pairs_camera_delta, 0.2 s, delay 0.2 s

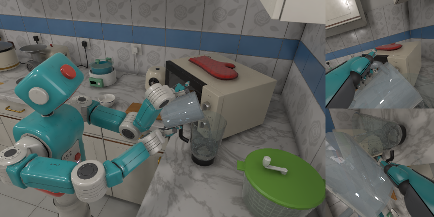R 30 41 805, 20 -81 55, 41 58 70, 12, tips 45 58 57, 20 77 77, 3 82 82, -12 77 78, -28 65 67. L 89 -40 765, 68 44 59, 1 80 -60, 0, tips 36 -66 51, 15 -28 39, 4 -29 34, -8 -27 30, -19 -28 38. Camera 701, 2 -84 -54

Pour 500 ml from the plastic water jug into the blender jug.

R: position x=-1 y=-3 z=-2 rotation rx=+0.0 ry=-1.5 rz=+2.4 grip=+1 thumb thumb_x=+1 thumb_y=+0 thumb_z=+0 index index_x=+0 index_y=+0 index_z=+0 middle middle_x=+0 middle_y=+0 middle_z=+0 ring ring_x=-2 ring_y=-4 ring_z=+1 little little_x=+0 little_y=+0 little_z=+0 | L: position x=+4 y=-1 z=-1 rotation rx=+0.2 ry=-1.1 rz=+1.6 thumb thumb_x=+0 thumb_y=+0 thumb_z=+0 index index_x=+0 index_y=-2 index_z=-2 middle middle_x=-1 middle_y=-3 middle_z=+1 ring ring_x=-1 ring_y=-3 ring_z=+0 little little_x=+0 little_y=-2 little_z=-1
